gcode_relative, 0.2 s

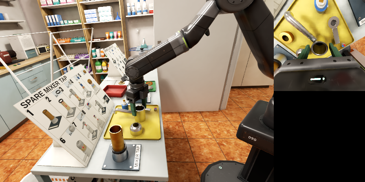R 444 -476 924, 0 1 -100, -98 -18 0, 68. Camera 793 -28 1308, -55 -71 -45, -77 64 -8

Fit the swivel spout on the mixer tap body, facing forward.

G91 G1 X0.2 Y0.2 Z-6.2
